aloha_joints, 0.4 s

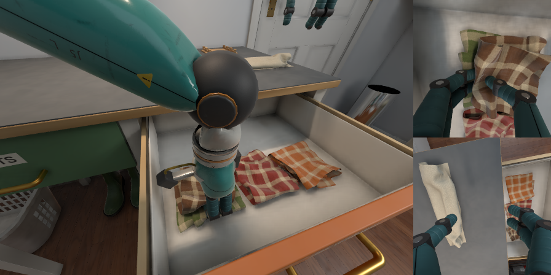R joints 103 84 -75 88 -80 89 35, 542 -382 313, 1 1 -100, -99 12 -1, 84, tips 0 -51 146, 12 50 146, -12 50 146. L joints 103 14 -104 98 -112 65 115, 322 -82 29, 6 0 -100, 100 0 6, 9, tips 0 13 145, 12 -13 146, -12 -13 146. Torso joints 407. Base. Head -18 40. Camera 180 -26 323, 73 -24 -64, -31 -95 0
[1.794, 0.239, -1.821, 1.719, -1.956, 1.130, 2.005, 0.07, 0.000, 0.013, 0.145, 0.012, -0.013, 0.146, -0.012, -0.013, 0.146, 1.805, 1.471, -1.301, 1.536, -1.391, 1.551, 0.605, 0.66, 0.000, -0.051, 0.146, 0.012, 0.050, 0.146, -0.012, 0.050, 0.146, 0.407, 0.000, 0.000, 0.000, -0.315, 0.700]

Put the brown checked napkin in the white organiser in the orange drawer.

[1.781, 0.257, -1.795, 1.697, -1.876, 1.116, 1.925, 0.22, 0.000, 0.022, 0.146, 0.012, -0.022, 0.147, -0.012, -0.023, 0.147, 1.805, 1.471, -1.301, 1.535, -1.391, 1.551, 0.604, 0.66, 0.000, -0.051, 0.146, 0.012, 0.050, 0.147, -0.012, 0.049, 0.146, 0.407, 0.000, 0.000, 0.000, -0.313, 0.698]
